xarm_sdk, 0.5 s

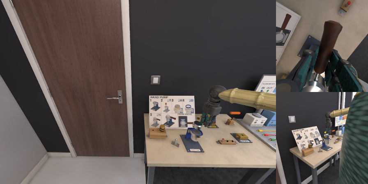R 769 -320 1001, 0 0 -100, -88 -47 0, 24. Base. Camera 140 20 1483, 88 21 -42, 23 -97 0
arm.set_servo_cartesian([769.1, -320.3, 1000.7, -179.9, -0.2, -61.8])
arm.set_gripper_position(182)
base.move(0.0, 0.0, 0.0)

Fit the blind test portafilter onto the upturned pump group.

arm.set_servo_cartesian([774.4, -291.0, 986.8, -179.8, 0.1, -33.6])
arm.set_gripper_position(0)
